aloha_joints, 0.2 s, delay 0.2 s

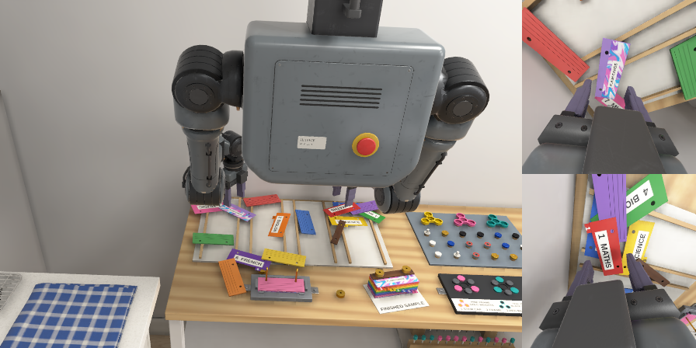R joints 16 -2 -11 73 11 -89 63, 517 -178 835, 0 -2 -100, -89 -45 0, 62. L joints 16 2 1 72 -52 -86 -76, 494 199 830, 1 -3 -100, -80 60 -2, 62. Torso joints 558. Base. Camera -809 143 1692, 86 -2 -51, 0 -100 5
[0.275, 0.029, 0.025, 1.257, -0.914, -1.502, -1.332, 0.66, 0.273, -0.040, -0.187, 1.273, 0.198, -1.547, 1.095, 0.66, 0.558, 0.000, 0.000, 0.000]

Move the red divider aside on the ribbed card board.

[0.275, 0.029, 0.025, 1.257, -0.914, -1.502, -1.332, 0.66, 0.278, -0.057, -0.150, 1.182, 0.184, -1.452, 1.079, 0.66, 0.558, 0.000, 0.000, 0.000]
